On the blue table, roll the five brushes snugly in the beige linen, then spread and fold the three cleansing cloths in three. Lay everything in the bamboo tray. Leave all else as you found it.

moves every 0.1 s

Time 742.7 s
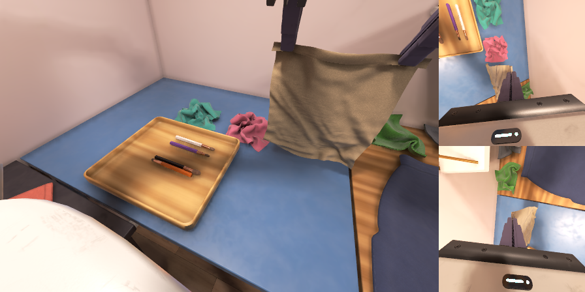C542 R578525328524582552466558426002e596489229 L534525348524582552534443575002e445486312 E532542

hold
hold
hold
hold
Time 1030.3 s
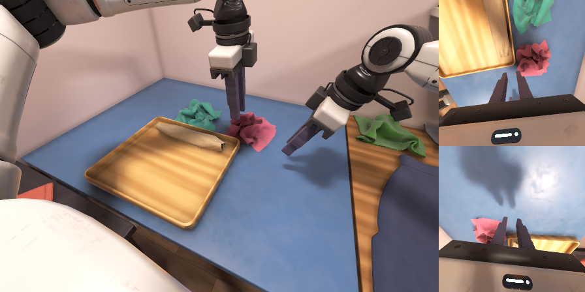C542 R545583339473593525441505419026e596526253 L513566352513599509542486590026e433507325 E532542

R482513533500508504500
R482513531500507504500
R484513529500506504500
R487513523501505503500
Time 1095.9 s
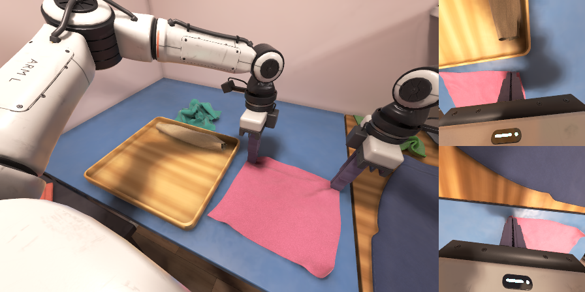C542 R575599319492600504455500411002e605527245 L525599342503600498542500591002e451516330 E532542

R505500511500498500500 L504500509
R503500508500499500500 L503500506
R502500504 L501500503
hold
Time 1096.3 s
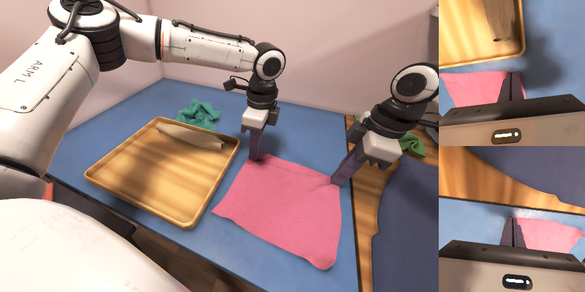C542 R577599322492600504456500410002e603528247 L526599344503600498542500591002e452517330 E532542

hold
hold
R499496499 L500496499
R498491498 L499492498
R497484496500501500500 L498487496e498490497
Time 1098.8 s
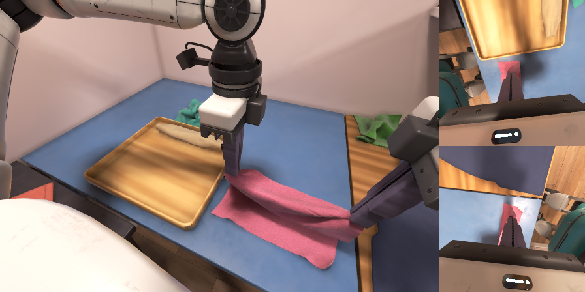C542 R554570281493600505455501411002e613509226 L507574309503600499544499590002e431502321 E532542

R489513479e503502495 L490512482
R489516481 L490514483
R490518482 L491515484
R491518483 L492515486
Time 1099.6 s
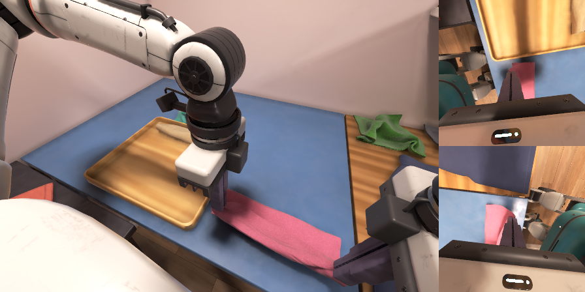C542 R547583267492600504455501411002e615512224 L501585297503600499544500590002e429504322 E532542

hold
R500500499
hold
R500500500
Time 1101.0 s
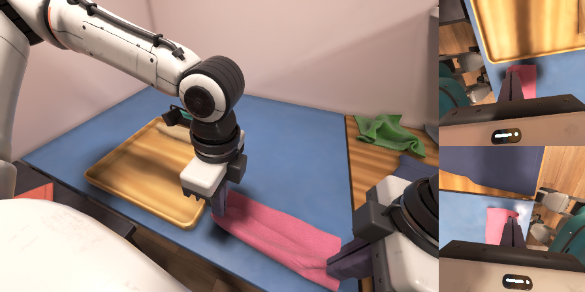C542 R549591271492600504455500411002e616517226 L501593298503600499544500590002e431506324 E532542

R506510511e499503503 L503509505
R506509511 L503508506
R506508510 L503507506
R506507511 L503506506
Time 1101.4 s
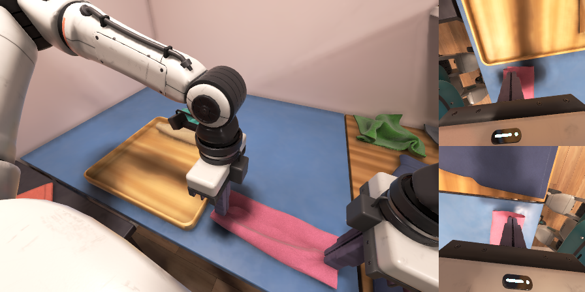C542 R552595276492600504455500411002e616519228 L502596300503600498544500590002e432508325 E532542

R506506510500500499500 L503504506500501500500
R505505510 L503504506
R505504509500500499500 L503504505e503499500
R505504508 L502503505500501500500
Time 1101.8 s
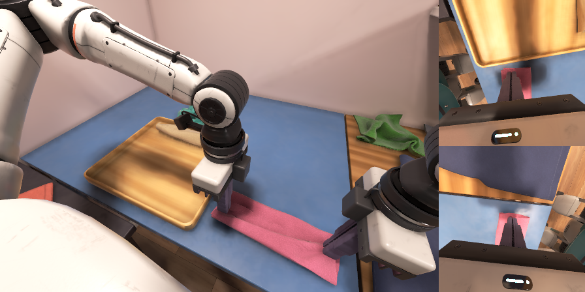C542 R554598281493600504455500411002e615520229 L504598303503600498545500590002e433509325 E532542

R504503506 L502502504
R502502505 L501502502
L501501501
hold
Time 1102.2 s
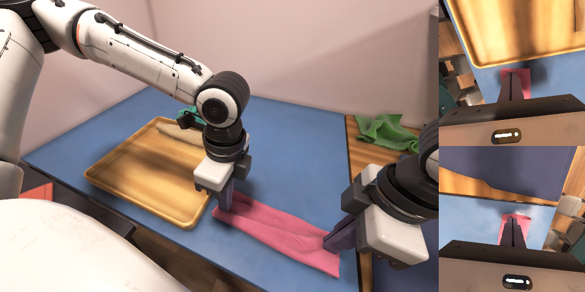C542 R555598283494600504455500411002e615521230 L504599304503600498545500589002e434509326 E532542

hold
hold
R500501500 L500501500
R500502500
R500502500 L500502500
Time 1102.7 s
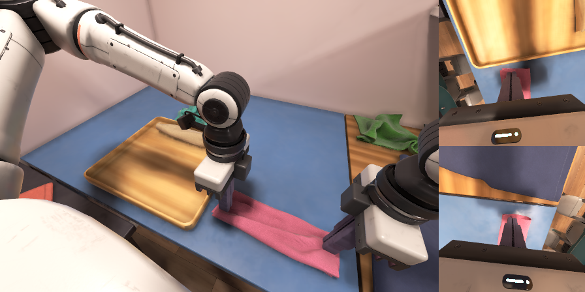C542 R555599283494600504455501411002e615521230 L505599304503600498545500589002e434509326 E532542

R500502500 L500502500
R501503500 L500502501
R501503501499500500510 L500502501500500500510
R501503502499500500507 L501501502500500500507
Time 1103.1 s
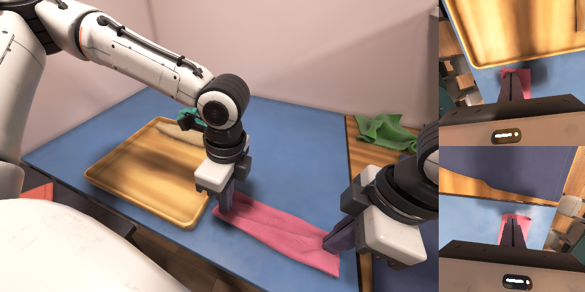C542 R555599283494600503455500411002e615522231 L505600304503600498545500589002e434510326 E532542

R501503502500500500511 L501501503500500500512
R502503502 L502501503
R502502502500500500509 L502501503500500500516
R502500503 L501501502
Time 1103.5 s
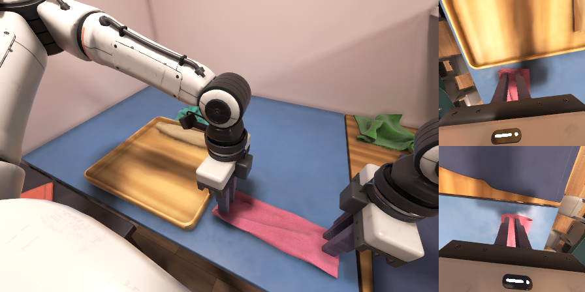C542 R556600284494600503455500411017e615522231 L505600306503600498545500589020e434510326 E532542

R501500503500499500506 L501501502500500500507
R501501503 L502501503
R501501502500500500503 L502500503500500500503
R501500502 L501501503
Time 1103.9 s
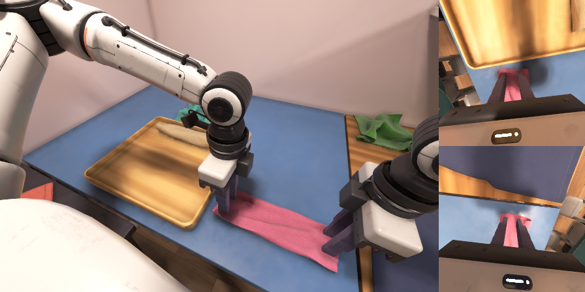C542 R556600285494600503455500411026e615522231 L506600307503600498545500589030e434510326 E532542

R501500502 L501501502
hold
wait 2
R500500500 L500500500
R500499500 L500499500
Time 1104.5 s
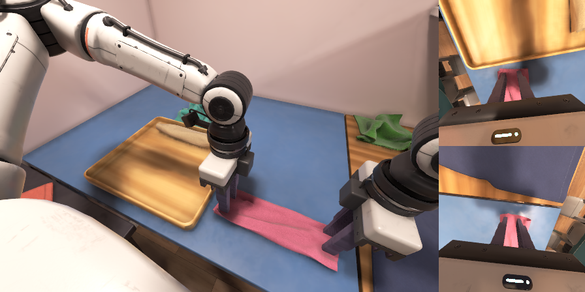C542 R556599285494600503455500411026e614522232 L506600307503600498545500589030e434510326 E532542

R500497500501500500500 L500497500
R500495500501500501500 L500495500
R499494500501500503500 L500495499
R499494499502500504505 L501495499500500499503
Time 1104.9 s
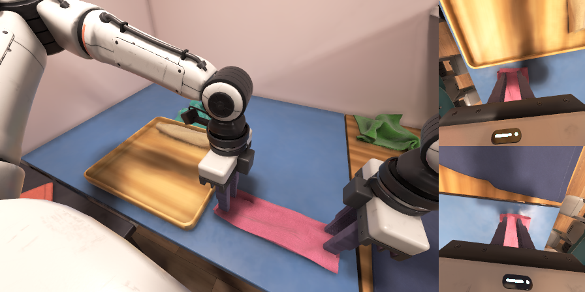C542 R556598285492600504455500411026e615522230 L506598307503600498545500589030e434510326 E532542

R497495497504500506500e508502486 L501495499
R495495497505500509509e511503480 L500495498499500498506
R495495496505500511500 L500496497499500498500
R495495496505500511500 L500496497499500498500
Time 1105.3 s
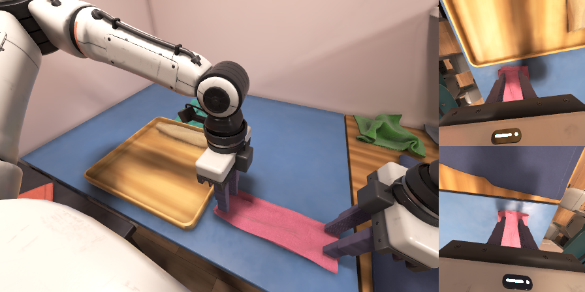C542 R555595284479597511455501411035e620524222 L506596306506600497545500589036e432510325 E532542

R496496497504500509500 L501497497499500498500
R497498498503500506500 L500498498
R498499499
R499500499500500501500
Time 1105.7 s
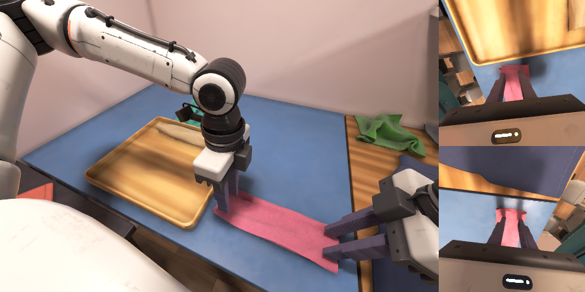C542 R553594283470594516455501411035e623527216 L506595305508600496545500589036e430510325 E532542

R500500500500500501500
hold
R500500500
R500502500 L501502500
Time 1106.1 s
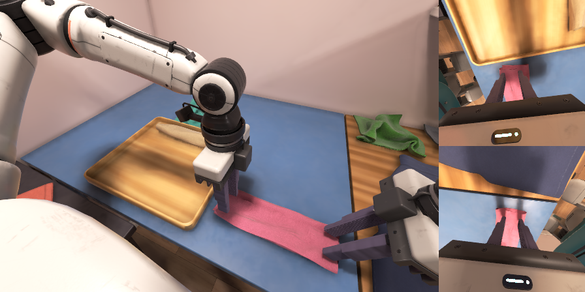C542 R553594283469594516455500411035e623527215 L506595305507600496545500589036e430510325 E532542

R500504500 L501503500
R500506500500499500500 L501505500500499500500
R500507500 L501507501
R501507501 L501508501
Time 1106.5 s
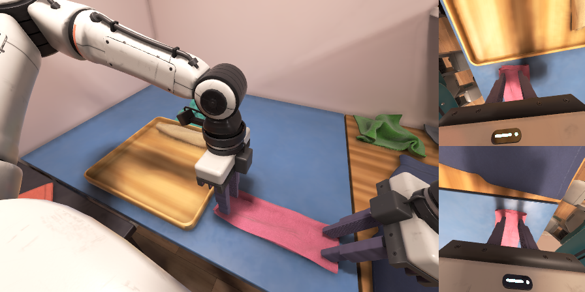C542 R553597283469594515456500410035e623529216 L507597305507600496545500589036e431511326 E532542

R501507501500499500500 L501508501500499500500
R501506500 L500506500
R500505500 L500504500
hold
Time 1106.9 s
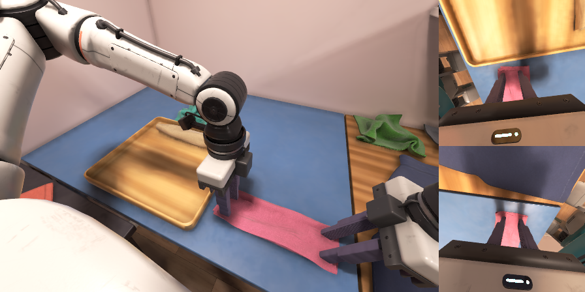C542 R554599283469594515456500410035e623530216 L507600306508600496544500590036e432512327 E532542

L500502500
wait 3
R500501500500500500493 L500501500500500500493
hold
hold
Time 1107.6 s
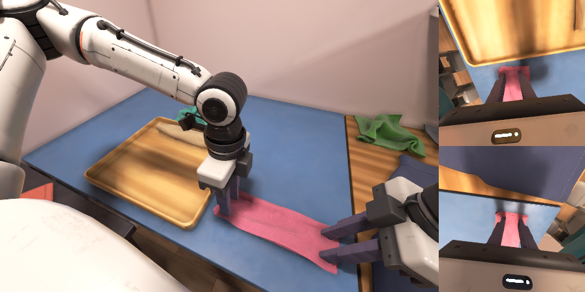C542 R554599283469594515456500410035e623530216 L507600306508600496544500590029e432512327 E532542

R500501500500500500504
L500502500500500500493
R500501500499500500493
L499501500499500500493
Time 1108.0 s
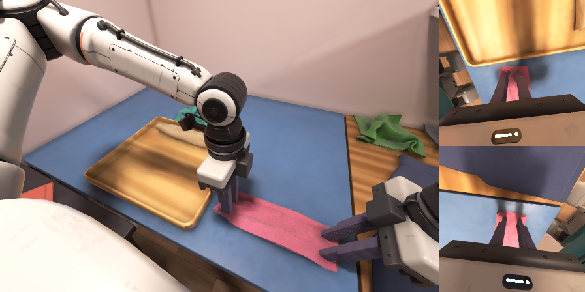C542 R554599283469594515456500410029e623530216 L507600306508600496544500590015e432512327 E532542

R500501500500500500500
R500501500500500500504 L500501500500500500494
hold
R500501500500500500493 L500501500500500500497
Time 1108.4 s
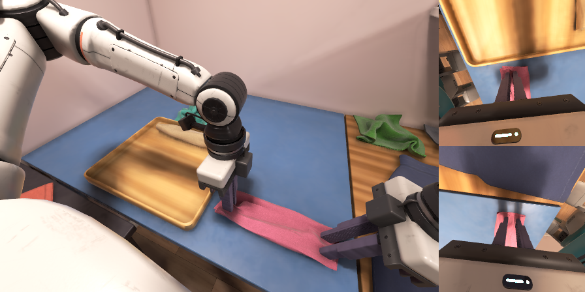C542 R554599283469594515456500410021e623530216 L507600305508600496544500590003e432512327 E532542

hold
L500501500500500500497
R500501500500500500504
hold
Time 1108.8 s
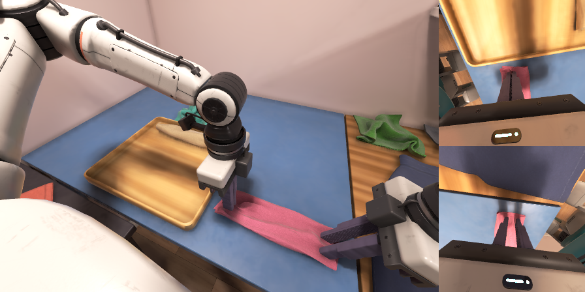C542 R553599283469594515456500410015e623530216 L507600305508600496544500590003e432512327 E532542

R500501500500500500504 L500502500500500500504
R501502500500500500504
hold
R500502500499500500504
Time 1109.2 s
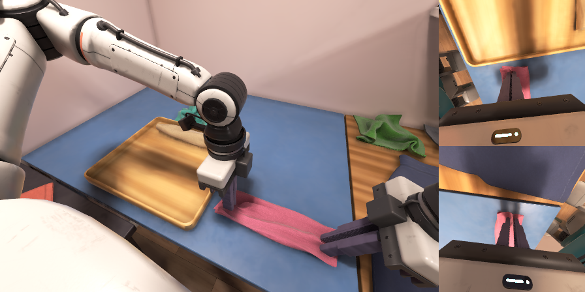C542 R554599283469594515456500410007e623530216 L507600306508600496544500590003e432512327 E532542

hold
R500502500500500499504
hold
hold
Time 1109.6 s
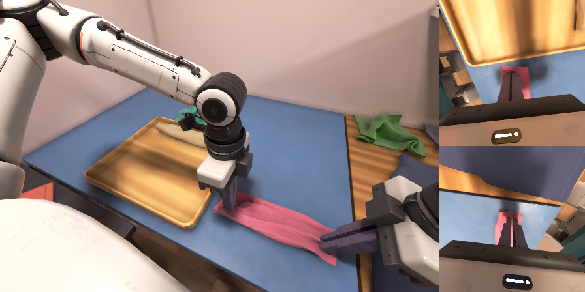C542 R553599283470594515456501410006e623530216 L507600305508600496544500590003e432512327 E532542

hold
Le500497499
hold
L500501501500500500510
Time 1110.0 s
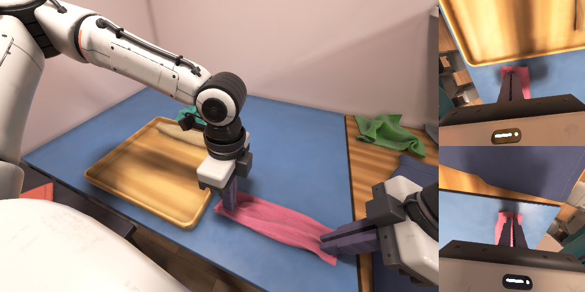C542 R553599283470594515456501410006e623530216 L507600306508600496544500590003e432511326 E532542

L500501501500500500507
hold
hold
hold
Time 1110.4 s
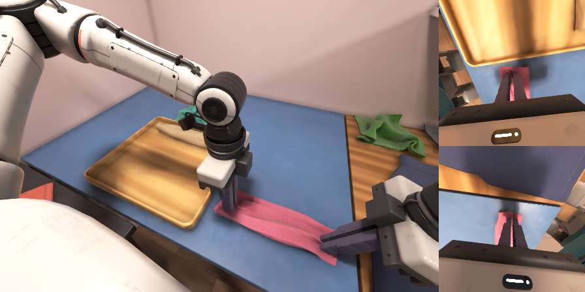C542 R553599283470594515456501410006e623530216 L507600306508600496544500590009e432511326 E532542

hold
L499501500500500500509
hold
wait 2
L500501500
